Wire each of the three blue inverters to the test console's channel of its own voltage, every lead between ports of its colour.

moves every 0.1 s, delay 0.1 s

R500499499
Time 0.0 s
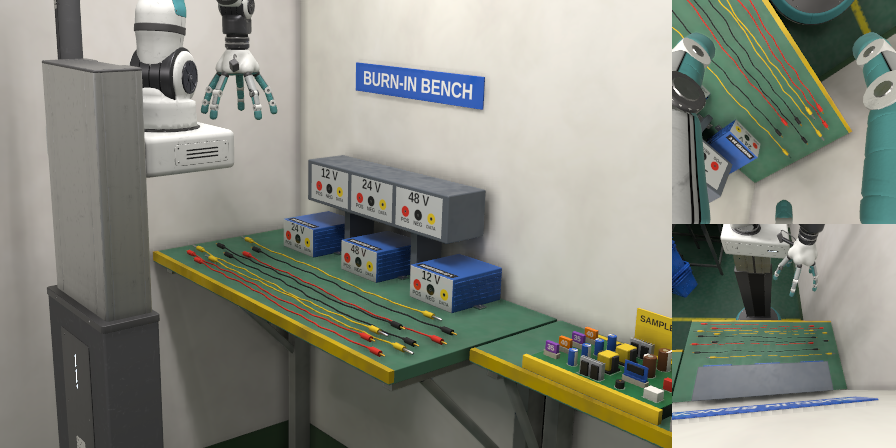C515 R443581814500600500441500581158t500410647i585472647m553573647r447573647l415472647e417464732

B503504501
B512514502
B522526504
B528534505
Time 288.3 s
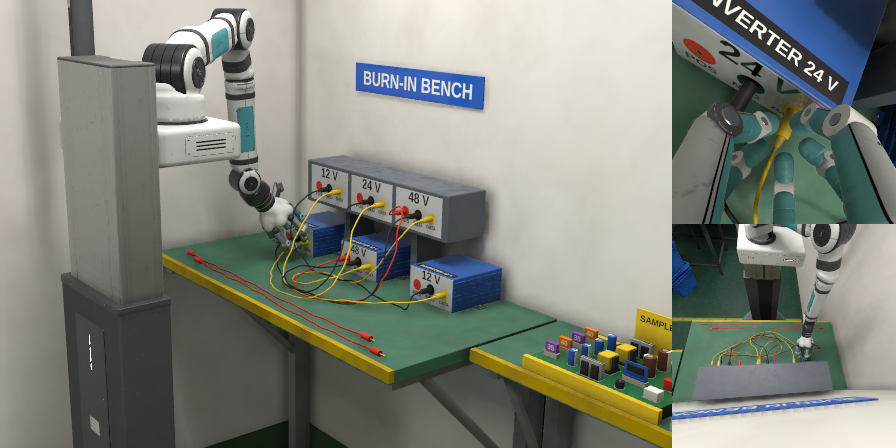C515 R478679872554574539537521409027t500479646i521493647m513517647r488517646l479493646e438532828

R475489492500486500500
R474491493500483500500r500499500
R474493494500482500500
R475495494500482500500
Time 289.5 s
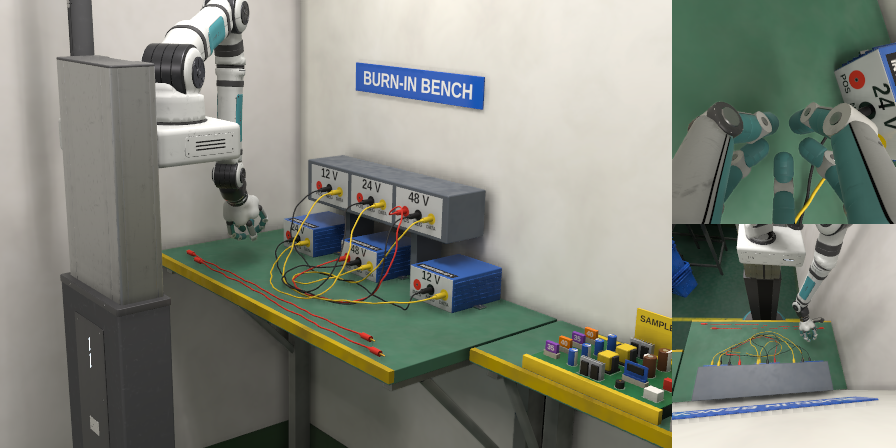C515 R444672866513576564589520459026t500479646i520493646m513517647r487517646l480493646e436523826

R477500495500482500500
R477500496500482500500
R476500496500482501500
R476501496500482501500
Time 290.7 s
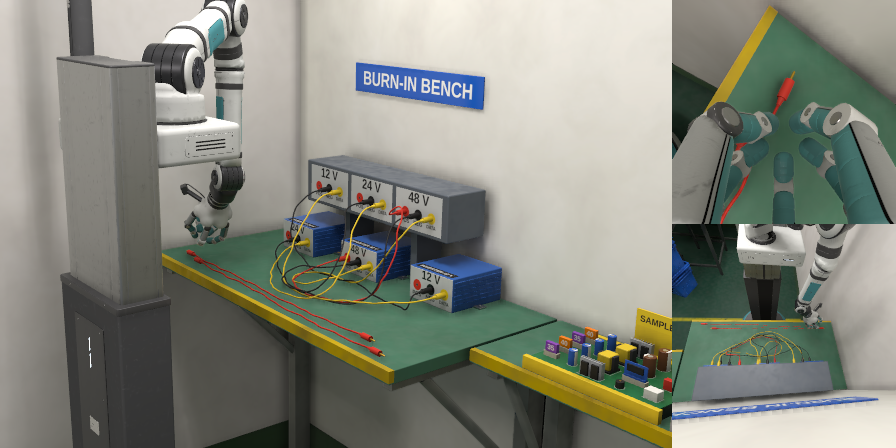C515 R413674862465577554592518533026t500479646i520493646m513517647r487517646l480493646e435525827

hold
R500499499
hold
R499499500
R497500504500501500500
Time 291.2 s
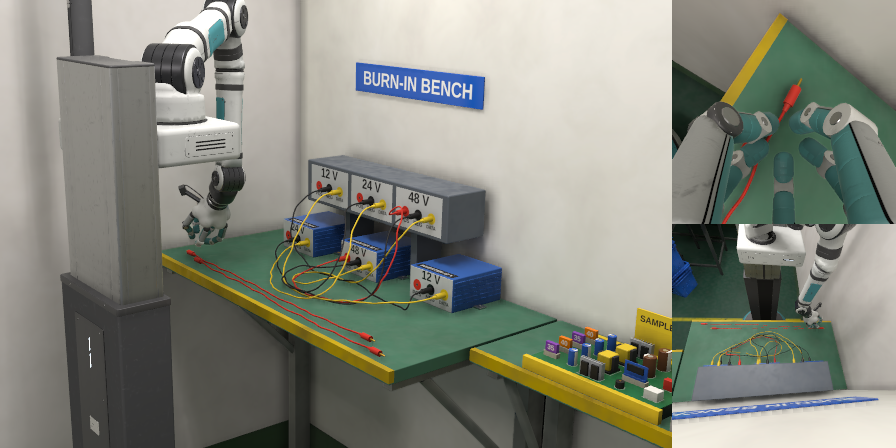C515 R412675862463576553591519537026t500479646i520493646m513517647r487517646l480493646e435525827

R494501510500502500500
R491504515500503500500
R489508518500504500500
R489513518500505500500
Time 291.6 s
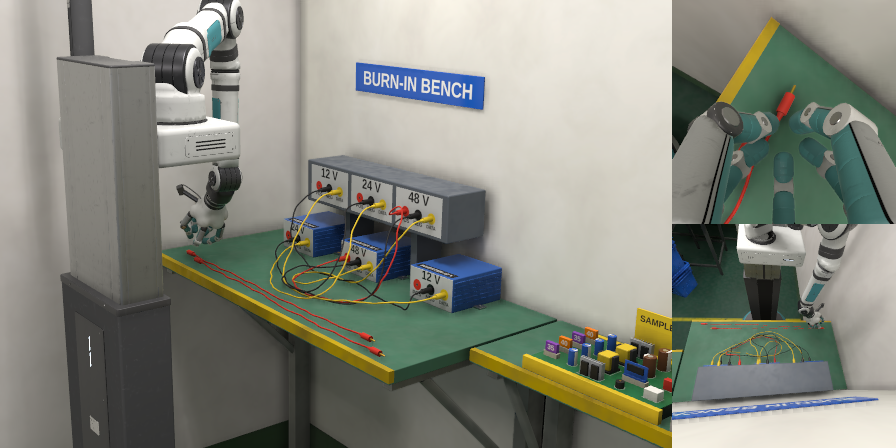C515 R409676867464577553592520534026t500479646i520493646m513517647r487517646l480493646e431526828

R490518516500504500500
R493519511500503500500
R496518506
R498514502
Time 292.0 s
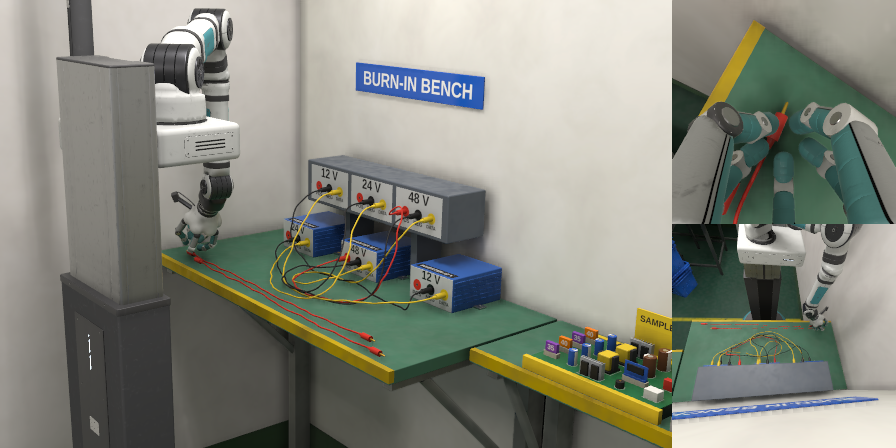C515 R405684874467577555594520529026t500479646i520493646m513517647r487517646l480493646e425534831

R499509500t500501500i499501500m499499500r501499500l501501500
R500504498t500504500i496502500m497496500r503496500l504502500
R501502497t500508501i493503501m495493500r504494501l506503501
R501502498t500504500i493502500m497496500r501497501l503502501
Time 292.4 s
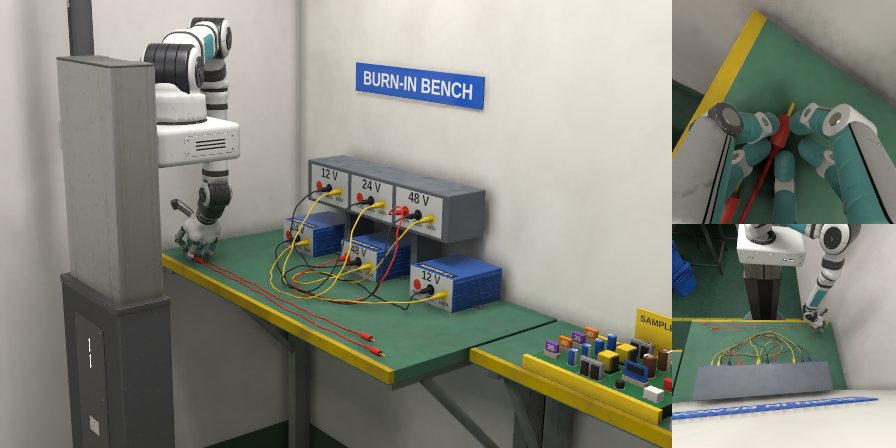C515 R405688875467577555594520528023t500480646i519494646m512516647r490515646l483493646e425539832

R501502498t500505500m497495500r499500501l498501501
Rt500502499m499498498r500498499l500502499
Rt500505497i495502496m496495496r502494497l504504497
R500498498t500505497i494502496m495495496r503493497l506505497
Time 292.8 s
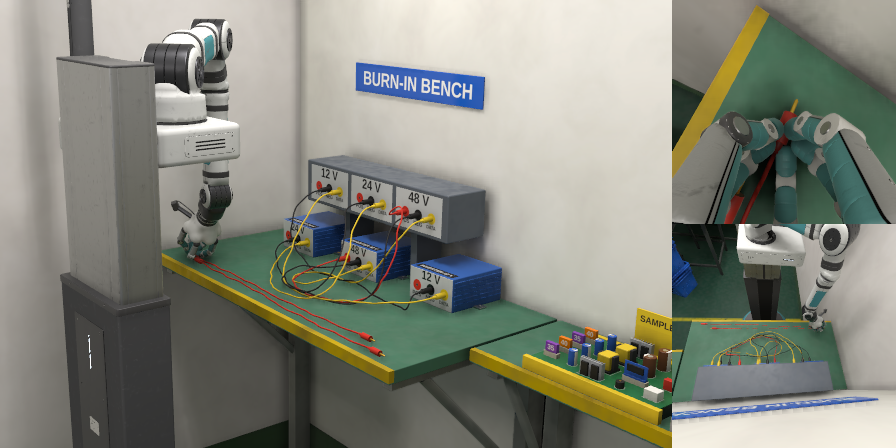C515 R405689874467577555594520528012t500486647i513496646m508511647r494512646l487493646e425539832

R500493498
R500488499t500502499i497501498m497497498r501495497l504504498
R500485499t500501500i499500499m499499499r500496498l501503499
R500483498
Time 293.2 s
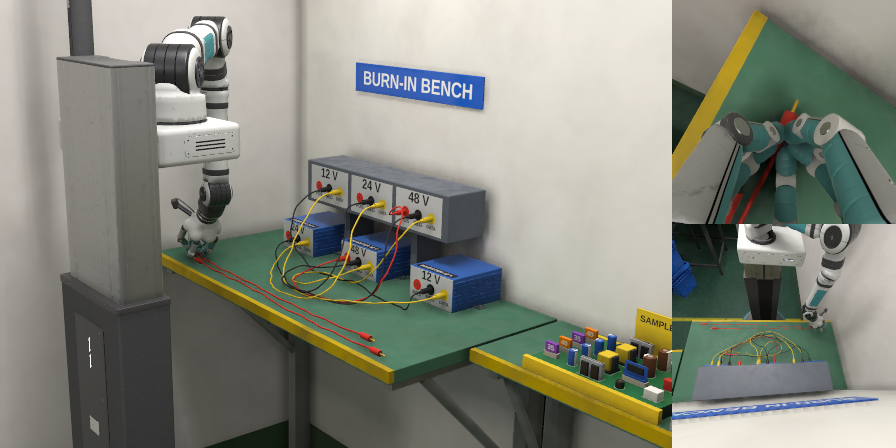C515 R405687874467577555594520528008t500489645i511497645m507509645r494511646l489494645e425537832

R500483499i499500500
R500490499t500501500
R500496499
Rt500501499i498501499
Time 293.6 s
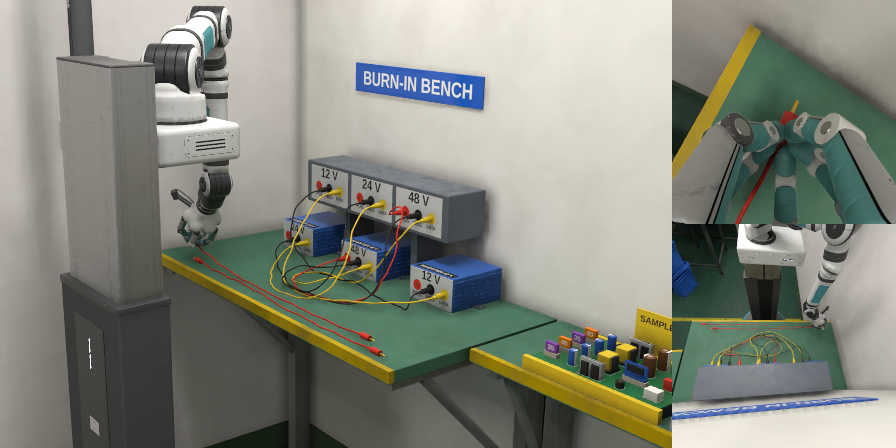C515 R405681874467577555594520528009t500488646i512496645m507510645r494512646l487493646e425531831

Rm498498499l503503498
R500498498501501500500
R503492495501504500500
R508485492500507500500
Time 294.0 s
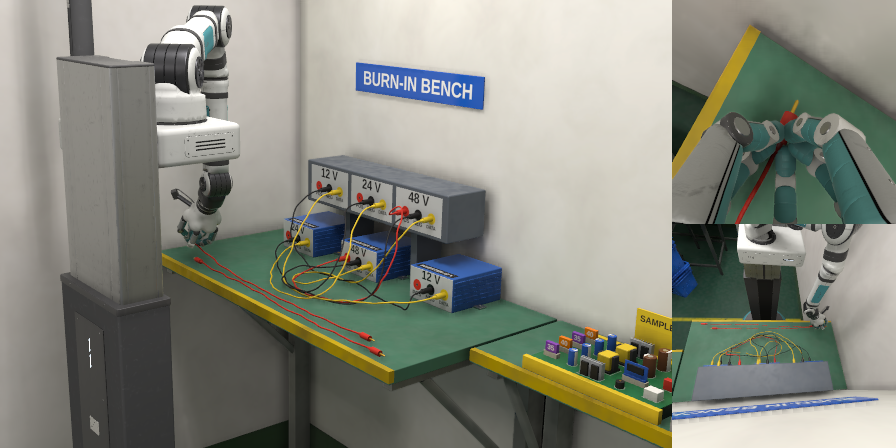C515 R405681874468576556594520528009t500488645i511496645m507509645r494511646l487493646e425531831

R510484493500508500500t500502499i497501498m498497498r502495498l504504498
R506491496500505500500t500503499i496501498m497496498r502494498l505504498
Ri495502498r503493497l506504497
R500500499i496501498r502494497l505504497
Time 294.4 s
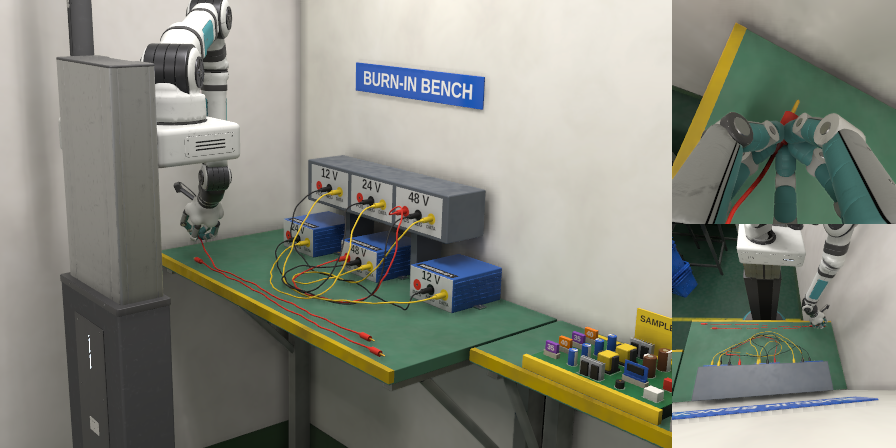C515 R409676872473576559596520519008t500489645i511496645m507509645r494511646l487494646e425526829

R501497498500501500500t500501499i498501499m499498499r501496498l503503498
R507491496500505500500
R514484495500509500500
R521480496500513500500m498498499
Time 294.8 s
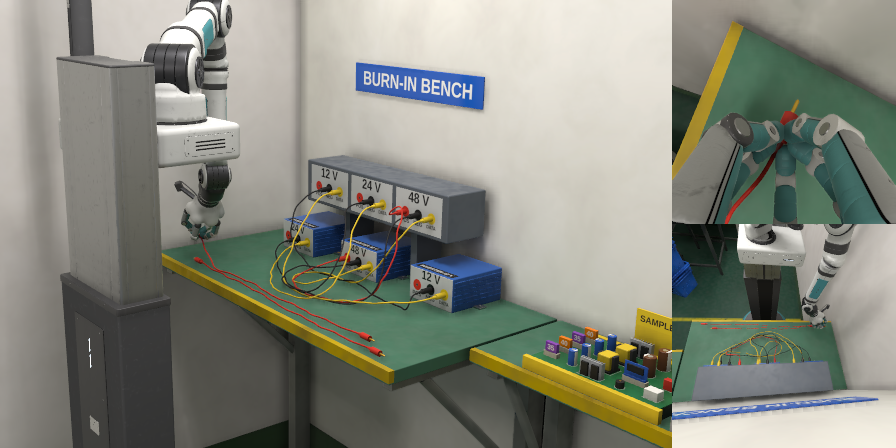C515 R410674872475577559597520515008t500488645i511496645m507509645r494511646l487493646e425524829

R525479497500515500500
R521484498500512500500t500503499i497501498m498497498r502494497l504504497
Ri496501498m497496497l505504497
Rt500504499i495502498r503493496l506504497
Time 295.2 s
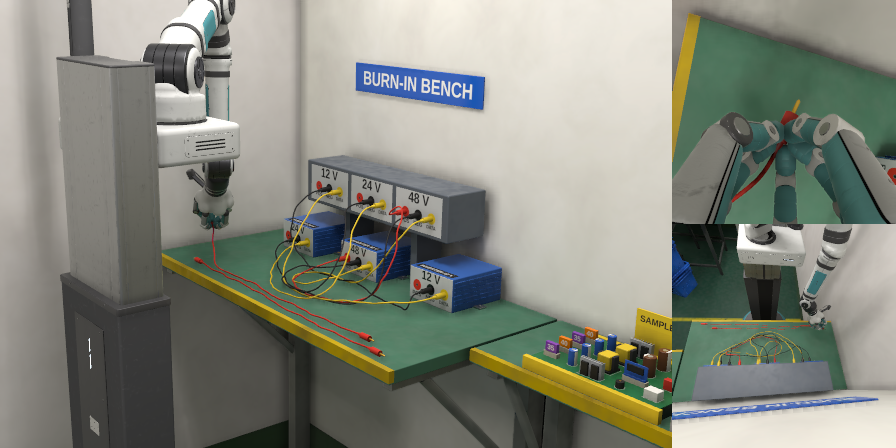C515 R420666871487577563598520496008t500489645i511496645m507509646r494511646l488493646e428517825

R499499499t500502499i498501499m498498499r502495498l503504498
Rt500501499r501496498
hold
R507494498500504500500
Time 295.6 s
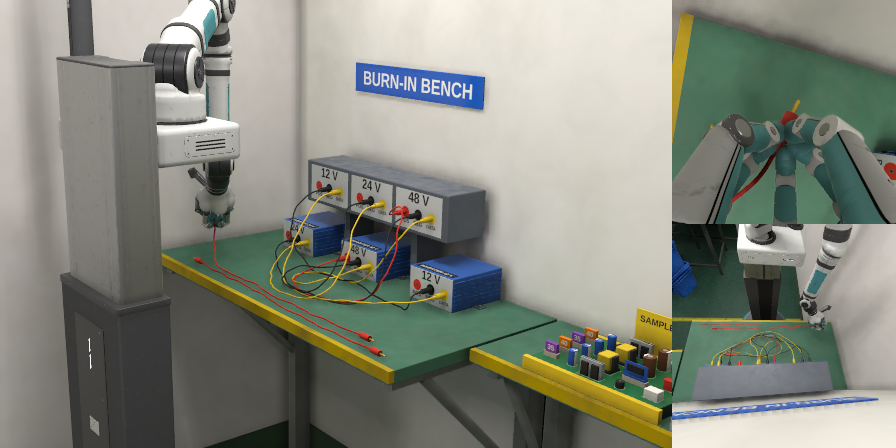C515 R421666871487577563598520496008t500489646i511496645m507509646r494511646l487494646e428516825

R517488499500509500500r502495498
R520486499501510500500t500502499i497501498m498497498r502494497l505504498
R512492499501506500500t500503499i496501498m497496498r503494497
Ri495502498m497496497r503493496l506504497
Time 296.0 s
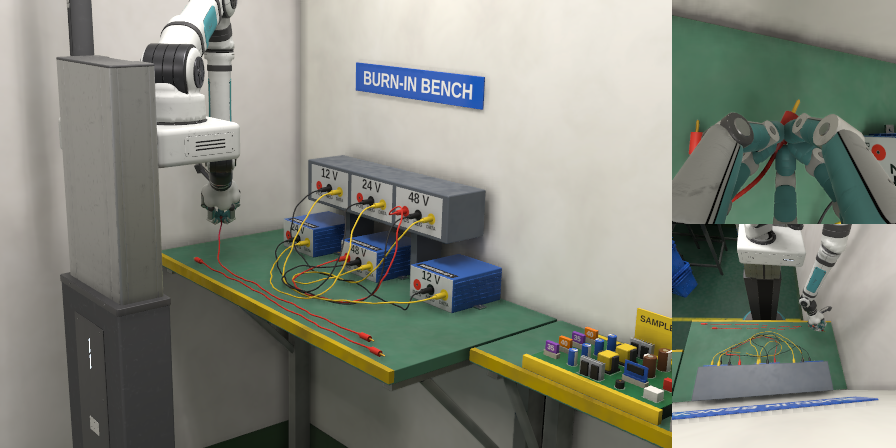C515 R426662871493576564597520486008t500489645i511496645m507509646r494511647l487494646e429513823

Rt500504498i495502497m496495497l507504496
Rr503492496
R505496499500503500500i495502497
R514491500500507500500t500502499i497501499m498498498r502495497l503504498
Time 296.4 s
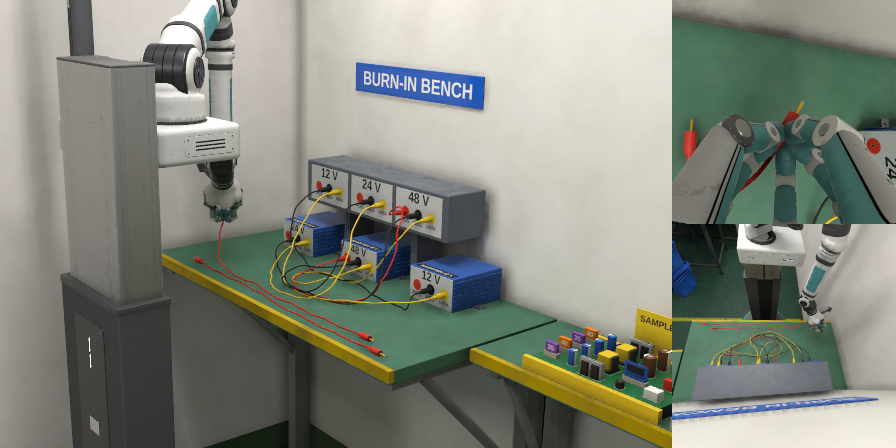C515 R427662871495576564597520484007t500490645i510497645m506508645r494511646l489493646e430513823

R522487501500511500500t500501500i498501500m499498499r502496498l502504499
R527484501500514500500i498501499
R530483502500515500500r502497498l503502498
R530484502500516499500t500502499i496501498m498497498r503496498l504502498
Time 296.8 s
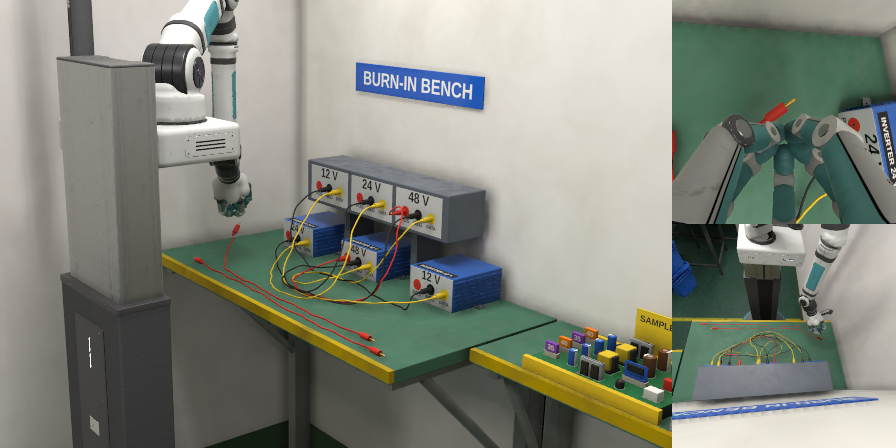C515 R437657872504576564593521469007t500489646i511497646m507509646r493509646l488496646e431508820

R529484502500516499500t500499501i501499501m500501501r499501501l500500501
R528485502500515500500t500502499i497501498m498497498r502497498l504502498
R528485502500516500500t500505497i493502496m496494496r504494496l508503495
R527485501500516499500t500500501i499500500m500499500r501500500l502501499
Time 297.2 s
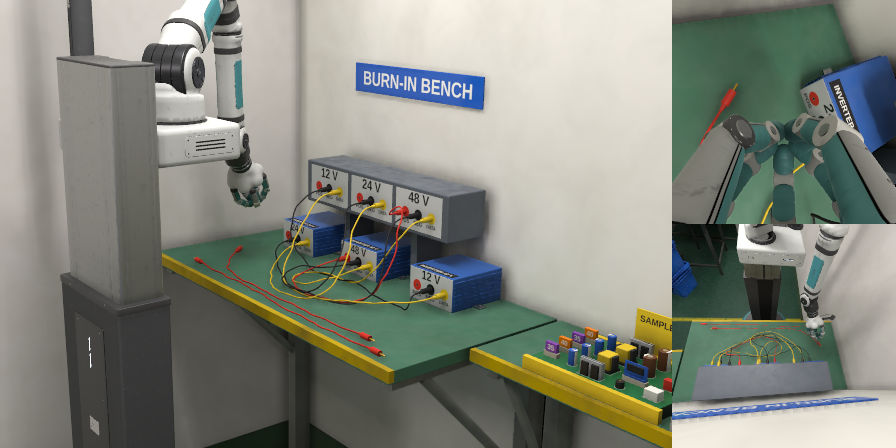C515 R450651873519577561583520448008t500489646i511496646m507510646r493509646l488495647e433502816

R524486499500515499500t500501500i498500499m499498499r502499499l503501499
R524487499500515500500t500502499i497501498m498497498r502498498l504502498
R524488499500516500500t500500499i499500500m499500500r500500501l502501500
R523488499500516499500t500499500r500500501
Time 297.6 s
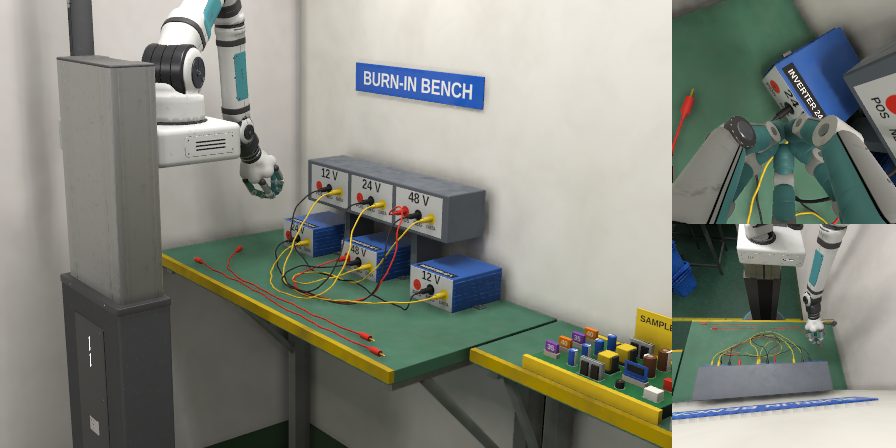C515 R462645874533577555569520430006t500489646i511496646m507509646r493509646l488496647e434498813

R521488499500516499500
R521489498500516500500t500501500
R522492499500515500500t500501500
R523495499500515500500
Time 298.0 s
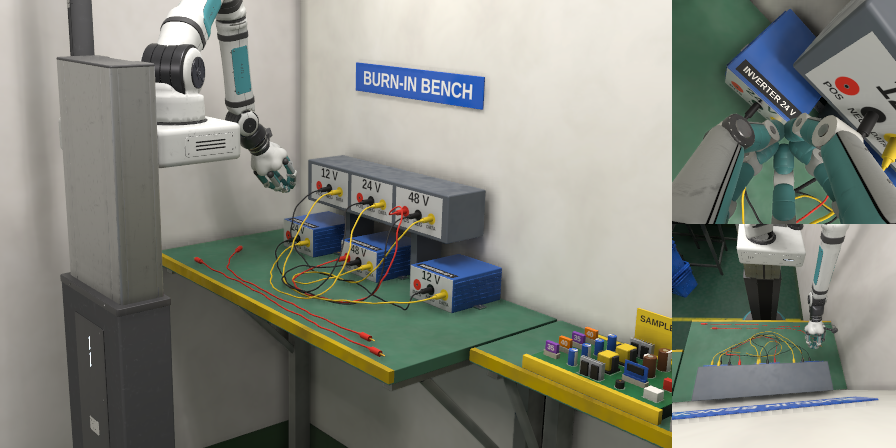C515 R472640873546577545550520416009t500488647i512496647m507510647r493510647l488496648e434496811

R521499501500512500500
R517503504500508499500
R512505503500505499500
hold
